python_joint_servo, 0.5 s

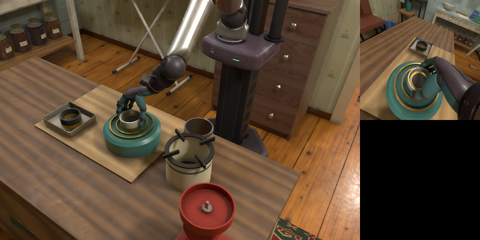R joints -11 49 -4 82 126 -46 -41, 672 -20 106, 36 4 -93, 10 -99 0, 70, tips 15 5 124, 21 90 125, 4 91 125, -13 86 122, -28 86 109. Torso joints 622. Camera 1244 607 771, -63 -46 -63, -60 80 2
arm.servo_j([-0.200, 0.856, -0.064, 1.431, 2.203, -0.800, -0.723])
arm.gripper.move(0.070)
arm.move_thumb(0.015, 0.005, 0.124)
arm.move_index(0.021, 0.090, 0.125)
arm.move_middle(0.004, 0.091, 0.125)
arm.move_ring(-0.013, 0.086, 0.122)
arm.move_little(-0.028, 0.086, 0.109)
torso.move(0.622)

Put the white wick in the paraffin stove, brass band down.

arm.servo_j([-0.199, 0.858, -0.065, 1.433, 2.200, -0.796, -0.719])
arm.gripper.move(0.072)
arm.move_thumb(0.015, 0.004, 0.124)
arm.move_index(0.021, 0.091, 0.125)
arm.move_middle(0.004, 0.092, 0.126)
arm.move_little(-0.028, 0.087, 0.109)
